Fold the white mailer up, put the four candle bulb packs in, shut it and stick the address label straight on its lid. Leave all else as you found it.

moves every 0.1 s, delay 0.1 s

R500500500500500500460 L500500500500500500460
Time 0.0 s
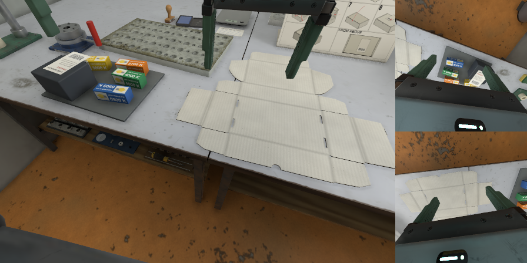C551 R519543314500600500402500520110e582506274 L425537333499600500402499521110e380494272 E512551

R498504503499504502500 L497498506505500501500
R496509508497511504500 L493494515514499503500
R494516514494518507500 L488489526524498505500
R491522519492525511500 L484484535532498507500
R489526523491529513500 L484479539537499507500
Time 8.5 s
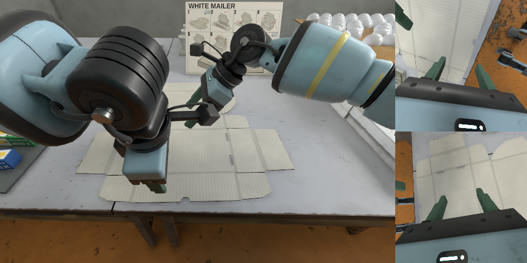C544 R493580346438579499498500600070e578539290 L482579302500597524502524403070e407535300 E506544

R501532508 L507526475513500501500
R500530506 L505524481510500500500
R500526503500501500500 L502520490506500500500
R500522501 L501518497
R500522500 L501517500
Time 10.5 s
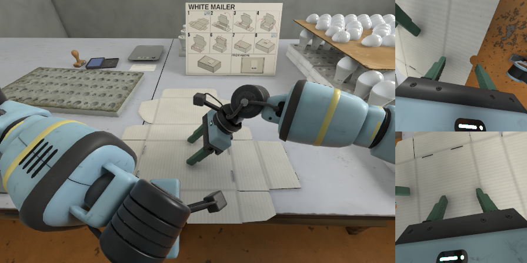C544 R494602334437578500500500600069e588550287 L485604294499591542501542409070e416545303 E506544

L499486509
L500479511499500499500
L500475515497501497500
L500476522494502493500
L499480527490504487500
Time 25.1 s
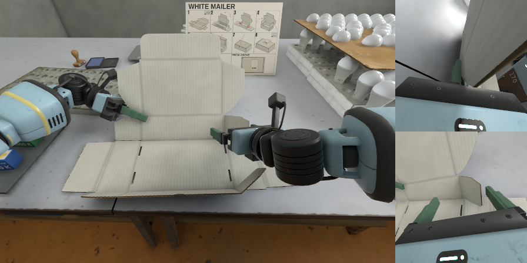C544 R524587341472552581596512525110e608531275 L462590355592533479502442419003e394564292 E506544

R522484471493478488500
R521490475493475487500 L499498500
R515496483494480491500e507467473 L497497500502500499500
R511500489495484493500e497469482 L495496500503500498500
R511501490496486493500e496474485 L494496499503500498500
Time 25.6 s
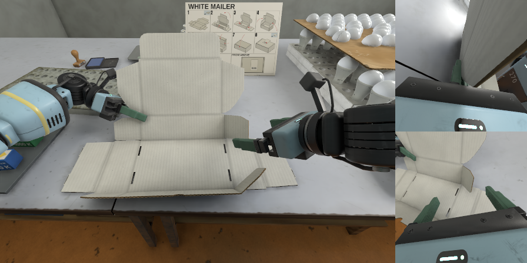C544 R533577328457564563583500556110e619512258 L461589355592533479502443418003e393564292 E506544

R511500491496488493500e500485488 L495496499503500498500
R511500490496487493500e506498490 L495496499503500498500
R511500490496486493500e512509491 L495496499503501497500
R511501489496486493500e515517493 L494495498504501497500
R512502488496486493500e516523495 L494495498504500497500
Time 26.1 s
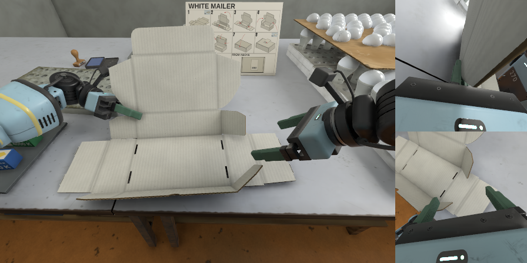C544 R539577322452574547566495575110e621507251 L459586354593531480500446416003e390564290 E506544

R513501488496484492500e515524496 L494494499504500497500
R518502483494478489500e514529498 L493493498504500497500
R524504478492472486500e513533500 L491492498505500496500
R528510476492471486500e509528501 L493494498
R526519477493475488500 L497498499
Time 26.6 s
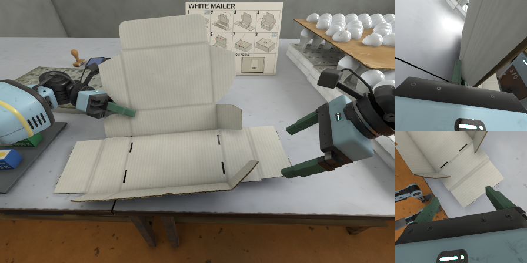C544 R549578313454586520533495594110e629522249 L455583353595527483498451413003e386564287 E506544

R519532481495484492500
R512543485497492496500 L500500500502500499500
R507541490499497498500
R505533493e503509498
R502519496
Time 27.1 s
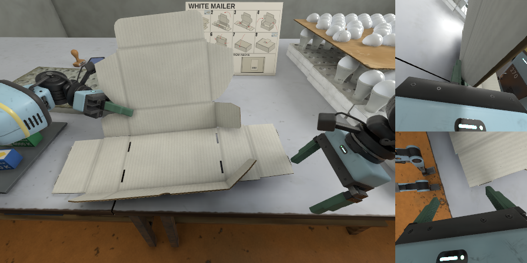C544 R558595304462593502506500600110e632531249 L454582353595527483498453412003e386564287 E506544

hold
hold
hold
R489499500500499506500
R479498500502498511500
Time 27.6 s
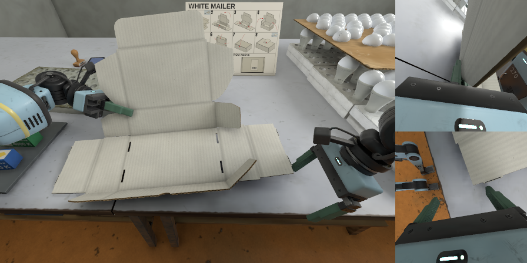C544 R558600303462593502506500600110e632532248 L454582353595527483498453412003e386564287 E506544

R476491499505500513500
R476483498509503512500 L500501500
R475479496512505509500 L502502500501500500500
R474480496514507506500 L502505501501500502500
R472484496514507503500 L503508501501500503500
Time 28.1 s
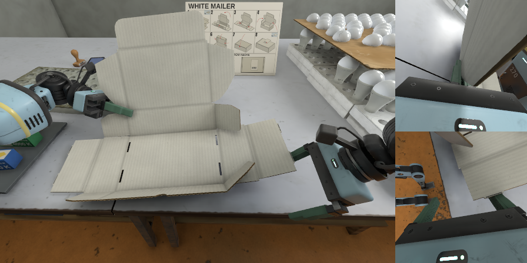C544 R546594302445582515510489599110e634535245 L454583353595527482497453412003e386564287 E506544

R470489496512507501500e493489511 L503510501501499504500
R469493497509508500500e486488521 L503509501501498504500
R468497498507509499500e481490529 L502506501501498503500
R469500499506510498500e476498535 L501505501502499502500
R469501500504510498500e472501538 L502503500503499502500
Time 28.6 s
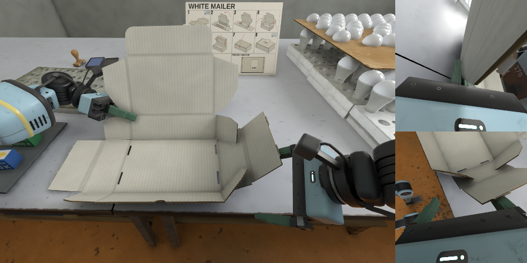C544 R530588300449576539525470592110e629529253 L455587353592534482500452412003e387563288 E506544

R471501501503509499500e470502536 L502502499505499501500
R474501501503508500500e470503532 L501501498507499501500
R477500505502507500500e472501527 L501499496509498501500
R481499510501505499500e475498522 L501498495512499501500
R488498517e484497513 L501499493514499501500
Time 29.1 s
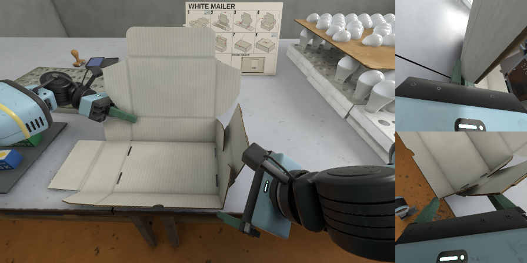C544 R515589301458574552539463584110e614530271 L456587352592537485501460408003e384563286 E506544

R494496523500499498500e490493505 L501499492515499501500
R498495527499497497500e493489502 L501499491517499501500
R499495529498495496500 L500502491517500501500
R499494528498494496500 L500502491515501501500
R499494524498495497500 L501503492512501502500
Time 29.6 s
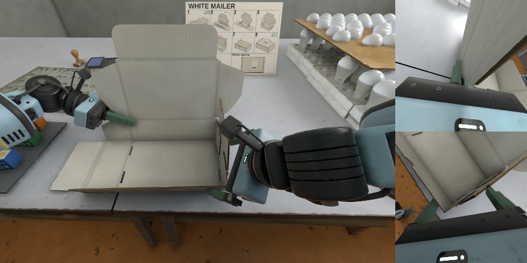C544 R512587313460577550536463586110e608526274 L456587348592539498503488401003e375564278 E506544

R499496515499497498500 L502502494507501502500
hold
L502503498500502501500
hold
hold
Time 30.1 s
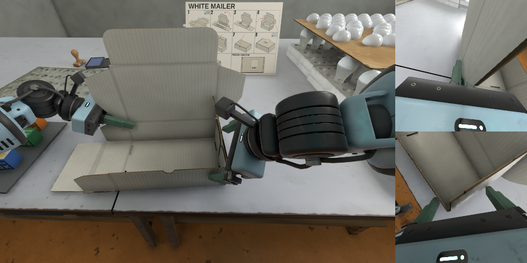C544 R512585319461579546530464588110e606524275 L455587346592540504504500400003e372564274 E506544

R494499504498495493500
R489497507495491484500
R481501508491488477500
R478509508487487474500
R483520506483489476500
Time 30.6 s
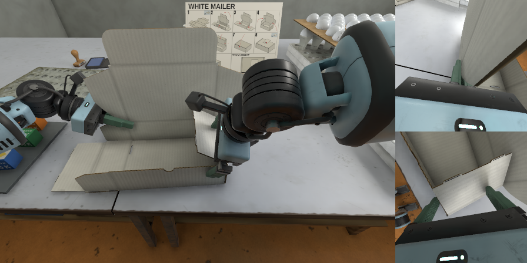C544 R507585322478592533509468594110e594518280 L455587346591540504504501400003e372564274 E506544

R492528504482492480500
R501531502484491487500
R510528501487489493500
R519518500494480496500e508512502
R523511499501471497500e518503497
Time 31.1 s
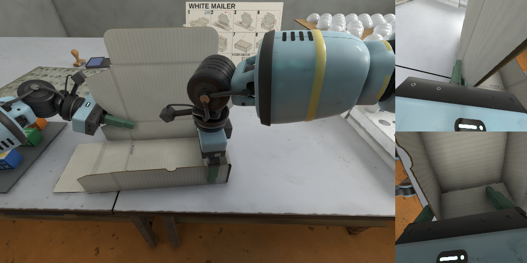C544 R506596323500600504483496598110e574523288 L456587346591540504504501400003e372564274 E506544

R524506500505465496500e522500495
R523504501507464494500e521498494
R521502505509464492500e515493494
R517500508511465490500
R514498510513467487500
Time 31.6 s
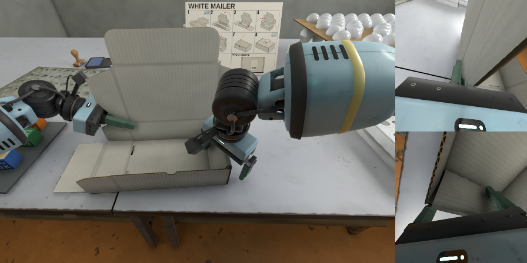C544 R517599324503598518425491565110e583523286 L456587346592540503503500400003e372564274 E506544

R512498511514469485500
R509495512515471483500
R506493512516474482500
R504492510516479483500
R502494507513485486500
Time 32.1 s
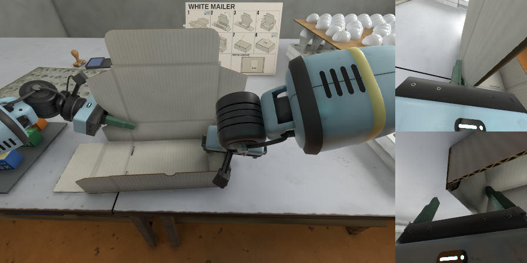C544 R522596330513587548401507514110e583517284 L456587346592540503503500400003e373564275 E506544

R501496504507493492500
hold
R501500501500500500500
hold
hold
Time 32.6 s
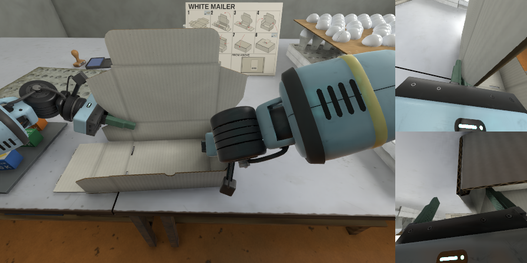C544 R522595331515580558401515505110e580515284 L456587346592540503503500400003e372564275 E506544

R497502500500499499460
R493502501500498499460
R491503501499497499460
R492502502499497499460e491498501
R494502502500497498460e492498501
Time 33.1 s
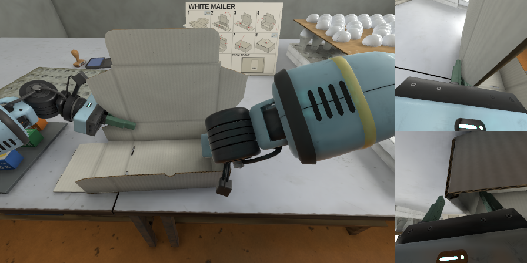C544 R519595332513581558401516501075e578515284 L457587346592540503503500400003e373564275 E506544

R495502502500497497460
R496503502499497497460
R498504501499497498460
R499503501499499501500
R500502501498500503500
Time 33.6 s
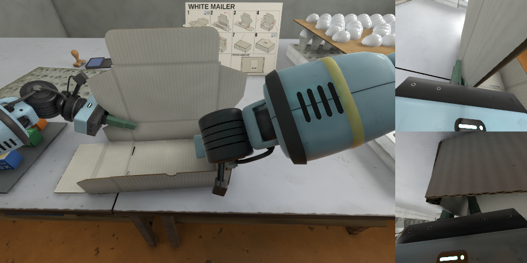C544 R515596332509580559401516494025e575515285 L456587346592540503503500400003e372564275 E506544

R499501501499500505500
R498501500499500507500
R498501500499501507500
R498501501499501505500
R499500501
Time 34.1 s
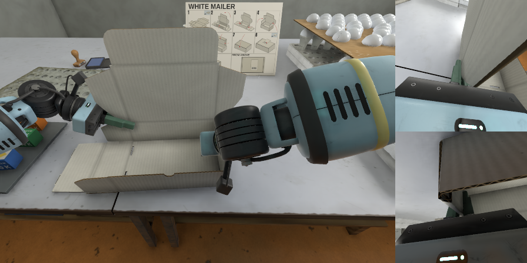C544 R514596332498582558400501494009e583518284 L456587346591541503503500400003e372564274 E506544

R499499500500500501500
hold
hold
R499504501500500501507
R499509501
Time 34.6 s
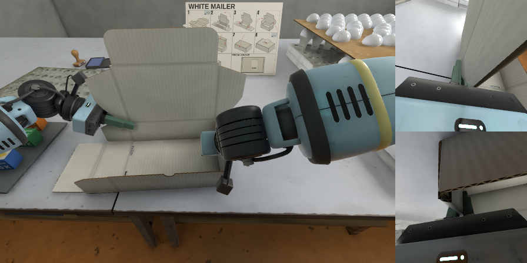C544 R514596332497582558400500494009e583518284 L456587346591541503503500400003e372564274 E506544

R499513500
R499515500499500500500
R499512500
hold
hold
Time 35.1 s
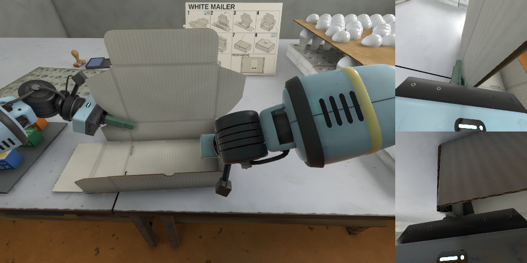C544 R514598333497582557400500495010e583520285 L456587346591541503503500400003e372564275 E506544

hold
L500501501500500500500
hold
hold
hold
R499506500500500500490 L500501501500501500540
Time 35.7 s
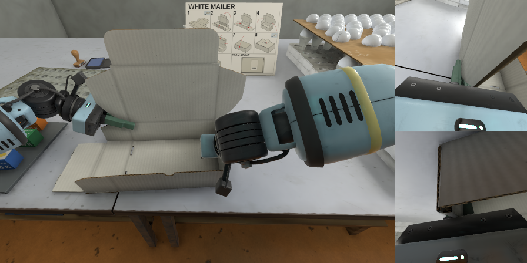C544 R514598333497582557400500495010e583520285 L456587346591541504504501400003e372564274 E506544

R499504500 L498500501500501500540
L489496500499501500540
L479492499499501500527
L473494498500500502500
L473501498500499505500
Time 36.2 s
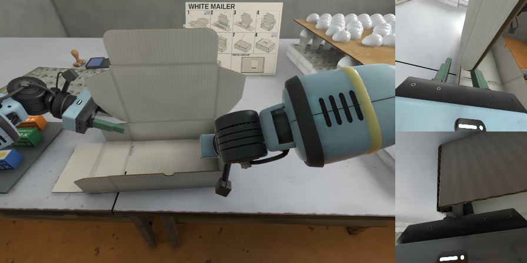C544 R514598332497582557400500495009e583520285 L450585346591541502503500400045e371563273 E506544

L477511496500498510500
L484519491501498515500
L491517482504498518500
L496510475507498520500
L504506471508498522500
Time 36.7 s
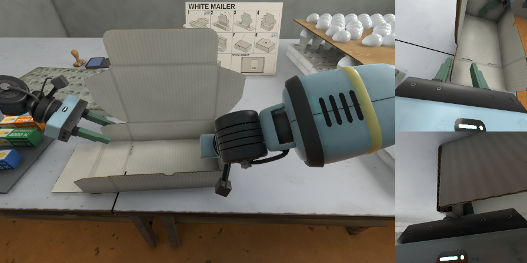C544 R514598332497582557400500494009e583520285 L440591339578562508506505400045e365558267 E506544

R500504501501500500500 L512504472509497523500
L520504477509497522500
L526503484508496522500
L530503493508496521500e518495530
L531502503508495519500e527496539
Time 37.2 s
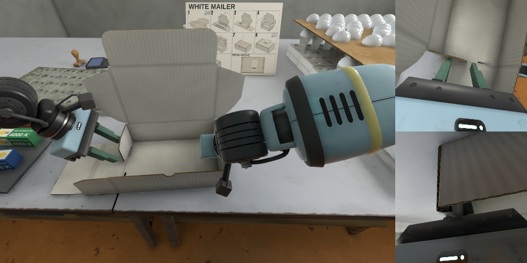C544 R514598332496582557400500494009e583520285 L450593327546585525506525403045e363552265 E506544

L530502512508495516500e534498542
L527502519507496513500
L521502522505497509500
L514502522503498506500
L507502514
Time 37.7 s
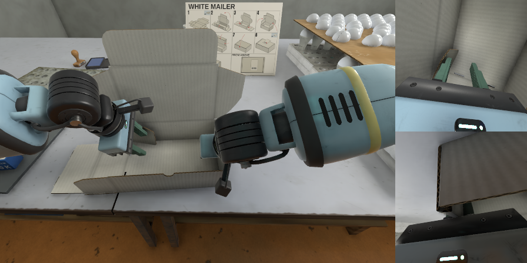C544 R514599332497582557400500494009e583520285 L463594335522590538505538408045e379551284 E506544

hold
R500504500
L500501501
L500499500500500500460
L499490493497500499460
L497480485494500498460
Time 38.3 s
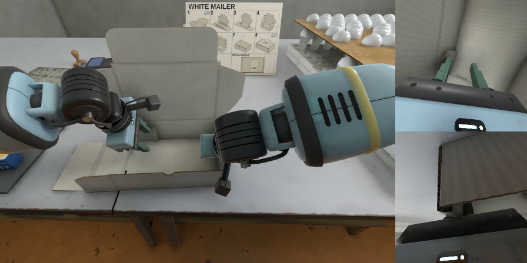C544 R514599333497582557400500495009e583520285 L465594337520590539505539408039e382551287 E506544

L494472476491501497500
L489469468488501496500
L481476463488501494500
L474485459490502493500e470494468
R500504500501500500500 L472493456490502494500e467495462
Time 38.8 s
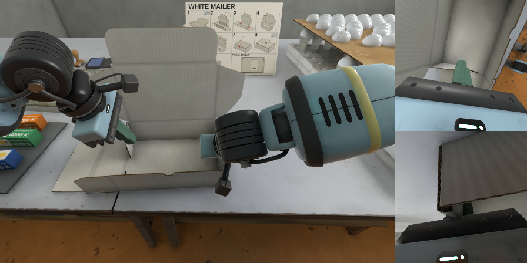C544 R514599333497582557400500494009e583520285 L459580323527593524506523403000e375546281 E506544

L472497455489501495500
L475502457489501497500
L478507460490500499500
L486514470492500500500
L493521482495500500500
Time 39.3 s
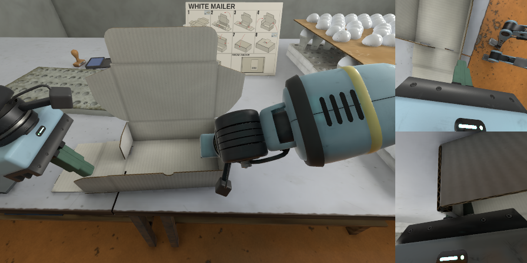C544 R514598332497582557400500494009e583520285 L445579300534594506506504400000e361545261 E506544

L499527493
L500528501
L496520513
L493511524
L495503531
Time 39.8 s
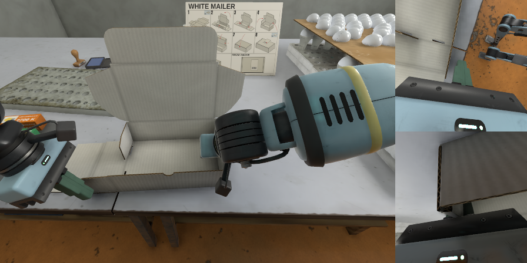C544 R514598332497582557400500494009e583520285 L443591298534594502506500400000e359548257 E506544

L501500534e509500519
L511498533
L521498529500500500500
L529499520499500500500
L534500510498500500500
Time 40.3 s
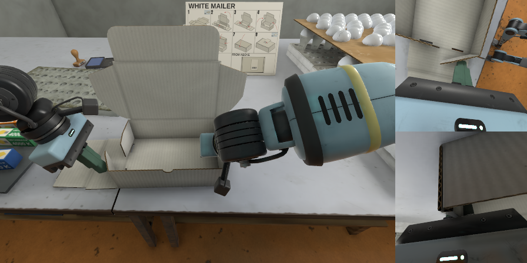C544 R514598332498582557400500496009e583520285 L447592314534594501506499400000e365549269 E506544

L536500498495500500500
L534501489492500500500
L526501483491500499500
L518501481492500499500
L510501488
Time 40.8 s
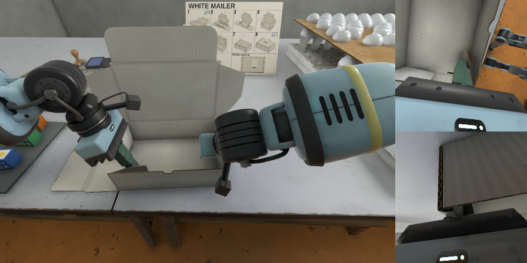C544 R514598332497582557400500494009e583520285 L464592312534594491506488401000e377551282 E506544

L504501496
hold
hold
L498489505503500500500
L496478512507500500500e497486498
